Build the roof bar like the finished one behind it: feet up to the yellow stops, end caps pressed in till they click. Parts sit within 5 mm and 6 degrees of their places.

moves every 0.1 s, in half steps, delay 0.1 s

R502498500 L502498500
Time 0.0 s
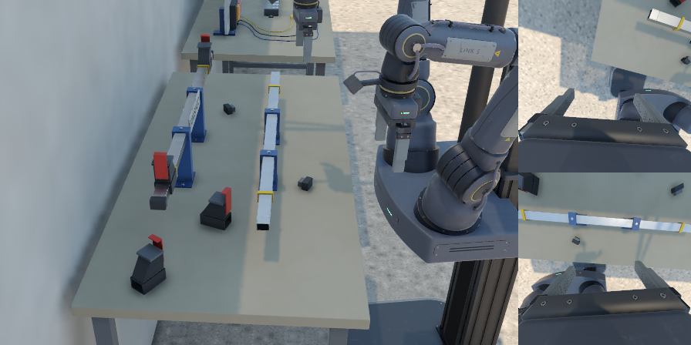C532 R528655658500600500488500599110e601606684 L562650513500600500488500599110e636606534

B500501497
R502500500 B501504491
B502506488
B502505491
hold
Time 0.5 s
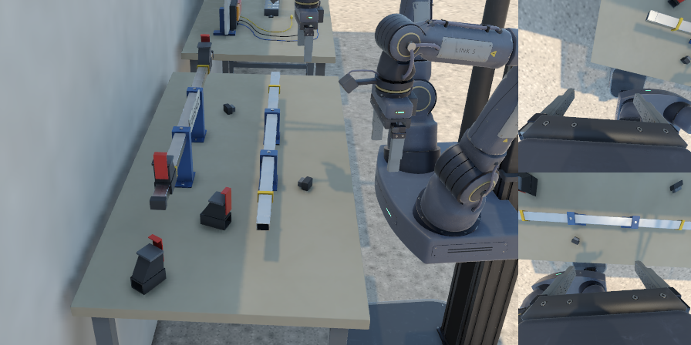C532 R529655659500600500491500600110e602606683 L559650513500600500490500600110e634605532

B500501498
B500501497
L502500502 B501503494
B502504493
B502504492
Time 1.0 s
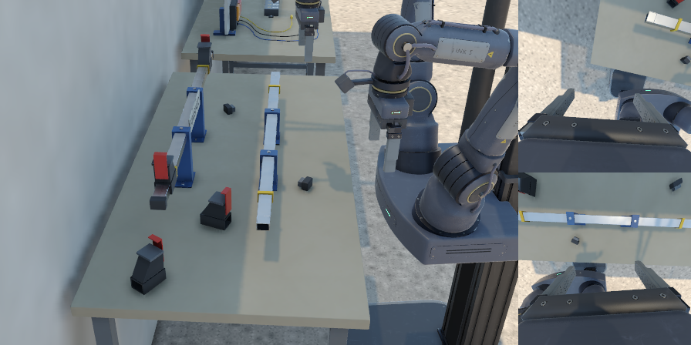C532 R530655659500600500492500600110e603606682 L558650513500600500492500600110e632605531

B501505490
B501506488
B502506487
B503506486
B503507485
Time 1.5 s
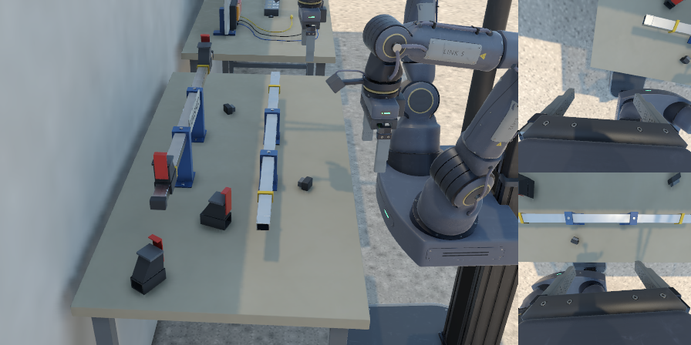C532 R531655660500600500496500600110e606606681 L553650513500600500496500600110e629606528

B502508484
B502509484
B503509483
B503509482
B503509481
